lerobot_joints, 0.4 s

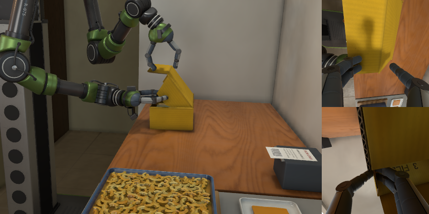R joints -38 -23 98 -99 -68 21, 474 -122 125, 98 19 6, -20 98 2, 0, tips 0 -11 144, 12 4 144, -12 5 146. L joints -46 15 116 -32 -93 -148, 469 -83 236, 14 -1 -99, 99 -2 14, 62, tips 0 41 145, 12 -38 146, -12 -38 146. Torso joints 641. Base. Camera 581 -1332 419, -9 96 -26, 99 10 3
{"right_j1.pos": -38.0, "right_j2.pos": -23.5, "right_j3.pos": 97.5, "right_j4.pos": -98.8, "right_j5.pos": -68.3, "right_j6.pos": 20.9, "right_grip.pos": 0, "right_thumb_x.pos": 0.0, "right_thumb_y.pos": -11.2, "right_thumb_z.pos": 144.1, "right_index_x.pos": 11.5, "right_index_y.pos": 3.6, "right_index_z.pos": 144.3, "right_middle_x.pos": -11.5, "right_middle_y.pos": 4.6, "right_middle_z.pos": 145.9, "left_j1.pos": -46.4, "left_j2.pos": 14.8, "left_j3.pos": 116.5, "left_j4.pos": -31.7, "left_j5.pos": -92.5, "left_j6.pos": -147.7, "left_grip.pos": 50, "left_thumb_x.pos": 0.0, "left_thumb_y.pos": 41.2, "left_thumb_z.pos": 145.3, "left_index_x.pos": 11.5, "left_index_y.pos": -38.4, "left_index_z.pos": 146.4, "left_middle_x.pos": -11.5, "left_middle_y.pos": -38.3, "left_middle_z.pos": 146.4, "t1.pos": 641.3, "forward.pos": 0.0, "left.pos": 0.0, "turn_left.pos": 0.0}

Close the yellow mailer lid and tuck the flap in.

{"right_j1.pos": -37.9, "right_j2.pos": -23.5, "right_j3.pos": 97.7, "right_j4.pos": -98.8, "right_j5.pos": -68.2, "right_j6.pos": 20.8, "right_grip.pos": 0, "right_thumb_x.pos": 0.0, "right_thumb_y.pos": -0.7, "right_thumb_z.pos": 139.5, "right_index_x.pos": 11.5, "right_index_y.pos": -5.4, "right_index_z.pos": 139.7, "right_middle_x.pos": -11.5, "right_middle_y.pos": -2.7, "right_middle_z.pos": 142.6, "left_j1.pos": -45.4, "left_j2.pos": 13.0, "left_j3.pos": 112.0, "left_j4.pos": -30.1, "left_j5.pos": -88.4, "left_j6.pos": -145.3, "left_grip.pos": 53, "left_thumb_x.pos": 0.0, "left_thumb_y.pos": 41.5, "left_thumb_z.pos": 145.1, "left_index_x.pos": 11.5, "left_index_y.pos": -42.9, "left_index_z.pos": 146.9, "left_middle_x.pos": -11.5, "left_middle_y.pos": -43.1, "left_middle_z.pos": 146.6, "t1.pos": 641.3, "forward.pos": 0.0, "left.pos": 0.0, "turn_left.pos": 0.0}
